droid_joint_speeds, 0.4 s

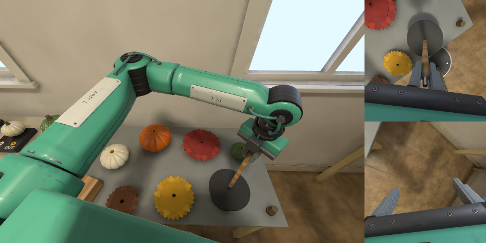R joints -20 65 25 125 -127 94 -35, 434 -549 300, 29 -23 -93, 75 -54 37, 110. L joints 94 1 -89 102 -87 90 64, 422 -131 377, 0 0 -100, -60 -80 0, 15. Torso joints 720. Base. Camera 133 17 792, 67 17 -72, 24 -97 0

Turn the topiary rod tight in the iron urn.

[0.00, 0.00, 0.00, 0.00, 0.00, 0.00, 0.00, 0.00, -0.04, 0.00, 0.03, 0.00, -0.03, 0.04, -2.04, 0.91, 0.000, 0.000, 0.000, 0.000]
